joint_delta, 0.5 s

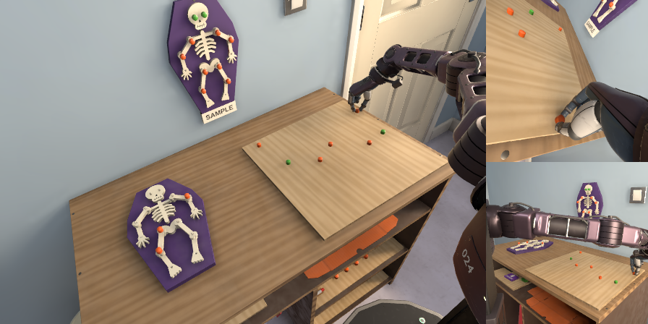R joints 101 114 -115 48 134 -63 -78, 145 -690 23, 0 0 -100, 100 -2 0, 4, tips 13 26 105, 14 48 106, 5 37 59, -8 34 53, -18 33 48. Torso joints 605. Base. Camera 384 197 640, 17 -70 -69, -99 -10 -13

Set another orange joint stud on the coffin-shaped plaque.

R392531647609455495596496t500504499i501495499m500500500r499501500l500500500 B500500500
